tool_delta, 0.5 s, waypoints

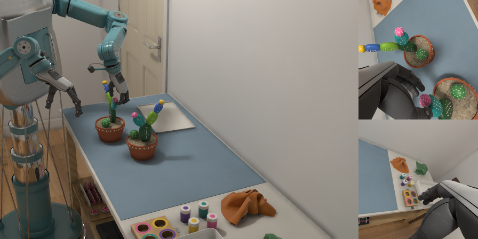R -356 616 1302, 0 100 0, 93 0 -36, 96, tips 15 -12 123, 21 106 124, 4 106 125. L -246 763 1734, -26 84 47, -76 -48 43, 33, tips 15 -23 124, 24 -71 125, 6 -71 126. Base. Camera 976, 1 44 90, 100 -3 0

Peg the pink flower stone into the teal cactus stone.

R500500500 L497506454500500500525t500513500i500487500m500488500 B500500500
